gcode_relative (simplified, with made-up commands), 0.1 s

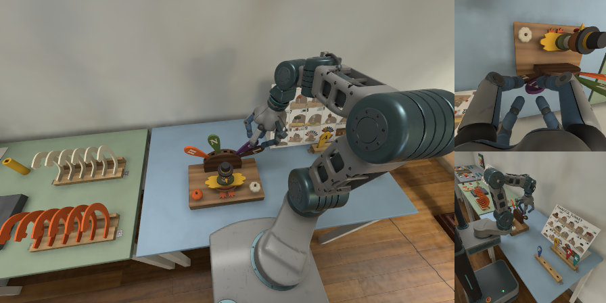R 430 -13 217, 1 22 -98, 69 70 17, 40, tips 0 -29 157, 30 0 157, 0 30 158, -30 0 157. Base. Head -7 54. Camera 13 154 742, 58 -8 -81, -13 -99 0

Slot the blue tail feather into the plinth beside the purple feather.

G91 G1 X-3.9 Y-18.0 Z2.2 A-0.9 B0.3 C-0.2 S39.6
